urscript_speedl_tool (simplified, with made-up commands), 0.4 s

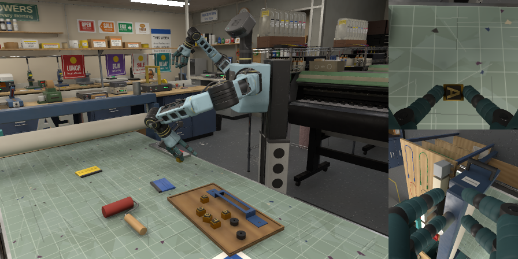R -113 59 1842, -52 82 24, 63 56 -53, 18, tips 19 -17 131, 19 17 131, -19 17 131, -19 -17 131. L -67 423 1162, 45 83 35, 62 -1 -78, 112, tips 19 92 115, 19 -92 115, -19 -18 132, -19 19 132. Base. Camera 514, -1 26 97, 100 3 0

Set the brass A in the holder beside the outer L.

right: speedl(in_tool([0.000, 0.000, 0.000, 0.00, 0.00, 0.00]), a=5)
right: rq_move(214)
right: set_thumb([0.000, 0.000, 0.000])
right: set_index([0.000, 0.000, 0.000])
right: set_middle([0.000, 0.000, 0.000])
right: set_ring([0.000, 0.000, 0.000])
left: speedl(in_tool([0.105, -0.199, 0.074, 0.77, 0.01, -1.10]), a=5)
left: rq_move(0)
left: set_thumb([0.000, 0.000, 0.000])
left: set_index([0.000, 0.000, 0.000])
left: set_middle([0.000, 0.000, 0.000])
left: set_ring([0.000, 0.000, 0.000])
set_base([0.000, 0.000, 0.000])
